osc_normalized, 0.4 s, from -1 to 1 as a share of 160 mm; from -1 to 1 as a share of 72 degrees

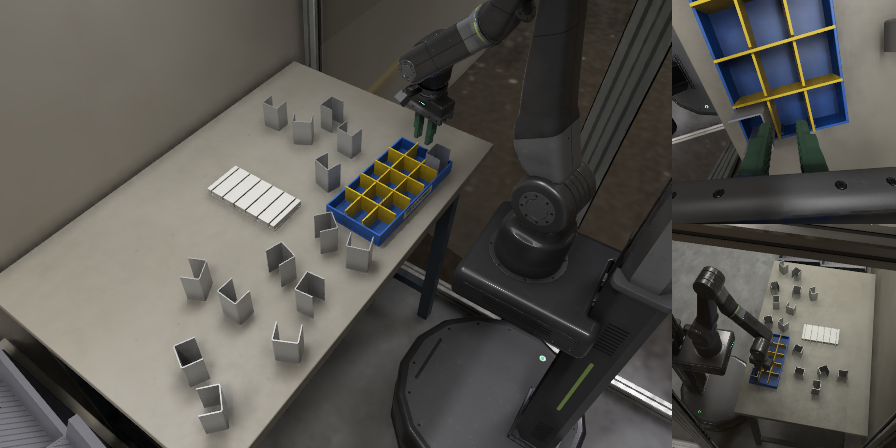R 392 -121 114, 0 0 -100, 97 -24 0, 24. Base. Camera -22 839 960, 38 -54 -75, -82 -57 0

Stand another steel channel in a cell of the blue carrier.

[0.518, 0.158, 0.033, -0.004, 0.001, -0.499, 0.57, 0.000, 0.000, 0.000]
